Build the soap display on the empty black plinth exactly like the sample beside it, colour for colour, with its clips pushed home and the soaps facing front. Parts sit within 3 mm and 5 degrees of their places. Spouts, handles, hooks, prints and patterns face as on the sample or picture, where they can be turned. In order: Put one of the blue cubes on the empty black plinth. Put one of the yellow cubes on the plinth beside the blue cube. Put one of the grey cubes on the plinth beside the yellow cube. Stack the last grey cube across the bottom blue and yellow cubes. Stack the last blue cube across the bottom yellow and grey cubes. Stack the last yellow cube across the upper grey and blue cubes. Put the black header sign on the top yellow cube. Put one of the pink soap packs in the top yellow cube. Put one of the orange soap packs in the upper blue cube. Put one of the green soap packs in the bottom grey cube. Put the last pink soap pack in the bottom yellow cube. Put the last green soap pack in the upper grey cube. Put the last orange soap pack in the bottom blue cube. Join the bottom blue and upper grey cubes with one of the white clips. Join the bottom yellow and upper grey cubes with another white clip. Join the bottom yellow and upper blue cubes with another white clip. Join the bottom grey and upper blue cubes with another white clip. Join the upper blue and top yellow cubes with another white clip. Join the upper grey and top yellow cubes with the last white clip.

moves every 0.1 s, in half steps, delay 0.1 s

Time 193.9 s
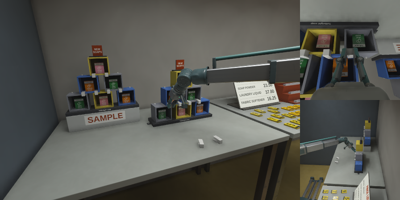C516 R528567454481579559405500470017e559520407

R503504508500480500500
R513504511499450502500
R513504511499450502500
R505502508500480500500
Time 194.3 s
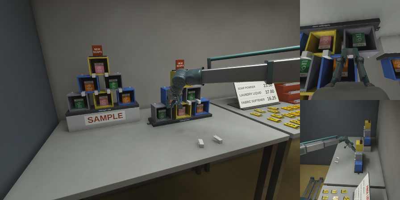C516 R527567454483579559404499473017e558520408

R495502507501510498500
R490502505501528498500
R490504505502530501500
R493504506502512501500
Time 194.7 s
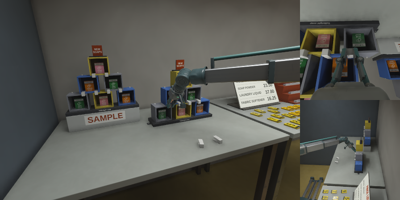C516 R527567455481579558405500469017e559519408

R499504508502496501500
R502504507500490500500
R502504505500492500500
R502504501
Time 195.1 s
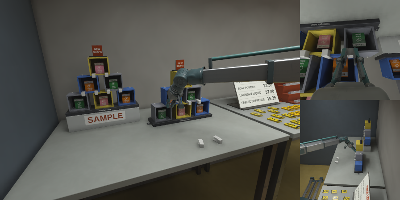C516 R527567455482579559404499472017e558520408

R503502497
hold
hold
hold
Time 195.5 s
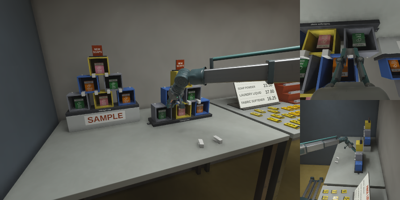C516 R527567454481579559404499471017e559520408

R500500500500500500510
hold
hold
hold
hold
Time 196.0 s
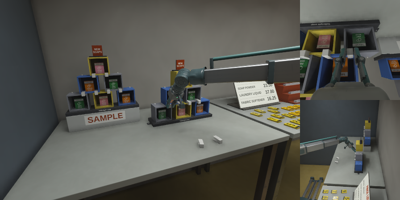C516 R527567454481579559404499471027e559520408

hold
R507494477
R516488453
R528496421500504500500
R538510401500508500500
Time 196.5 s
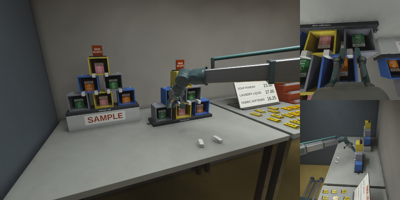C516 R528566451481579559404499471027e560519405

R545526389500514500500
R547532383500520500500
R550536382500526500500
R550536382500530500506
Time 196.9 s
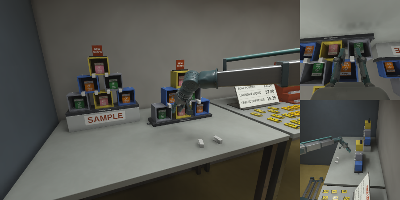C516 R535569434485579560403499477027e565521388

R550538382500532500500
R549536384499534497500
R550536382499532497500
R550538382498530499500
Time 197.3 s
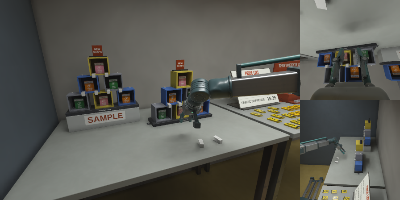C516 R543575414496578562400499494033e568526370

R550538382500526500500
R545536389500522500500
R536542411
R524544438
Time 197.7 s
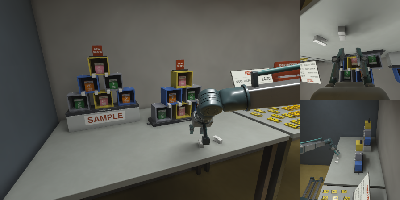C516 R551581395506578562401500510033e571532353

R515534467
hold
R501506496
hold
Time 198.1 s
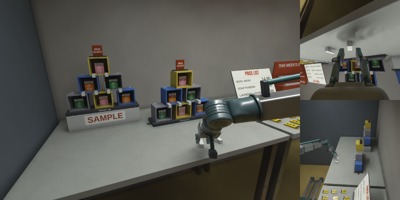C516 R554587387508578562401500513033e573536346

hold
R500516506
R502530511498502499500
R502542516
R502542516
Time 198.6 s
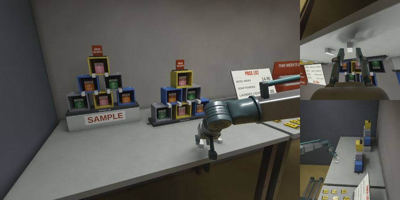C516 R554589387508579561401500513033e573538347

R502530511
hold
hold
R500500500500500500476
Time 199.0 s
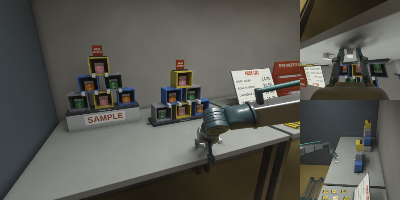C516 R554595390509579561401500514033e572543349

hold
hold
hold
hold
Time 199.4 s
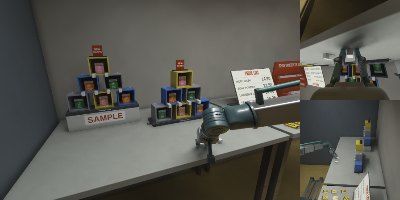C516 R554595390509579561401500514019e572543349

hold
hold
hold
R499474504
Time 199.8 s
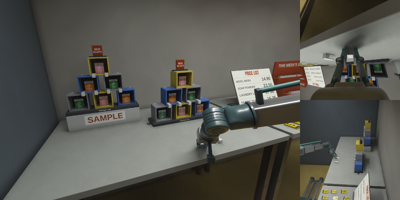C516 R554595390509579561401500514017e572543349

R499448515500498500500
R495426545500496500500
R491420578500490500500
R487418602500484500500
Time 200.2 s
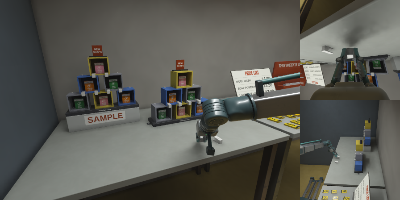C516 R554587393508579561401500512017e573537351

R486418610502478501500
R485414612502474501500
R486414610502472501500
R486412610502470501500
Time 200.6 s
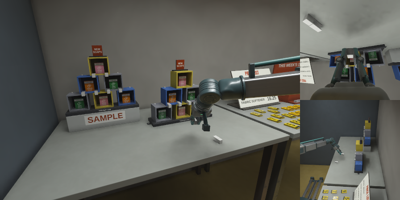C516 R551573411500579561400500500017e574525365

R486412610502470501500
R486412608502470501500
R486410608500470500500
R487408606500474500500
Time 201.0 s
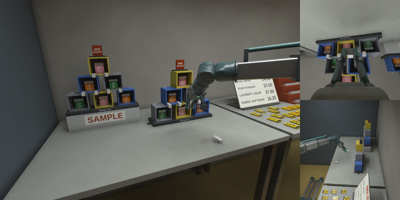C516 R549558430490579560401500483017e577513382

R489410601500478500500
R489426590502486501500
R488448577
R491472550
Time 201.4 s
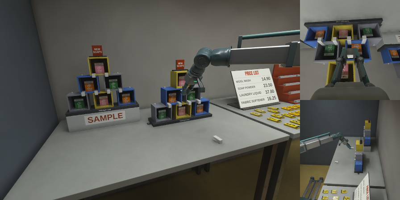C516 R547544446483579558404500471017e578500398

hold
hold
hold
hold
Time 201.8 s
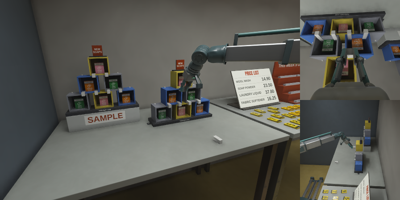C516 R547542451482579559404500471017e577497403

R498502512500498500500
R494500521
R493500529
R491500529
R494500521
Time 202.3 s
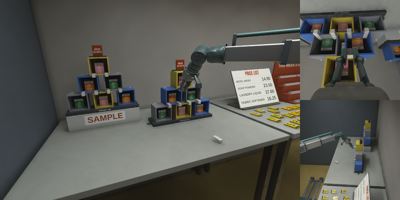C516 R546542453482579559405500470017e577497406

hold
hold
hold
hold
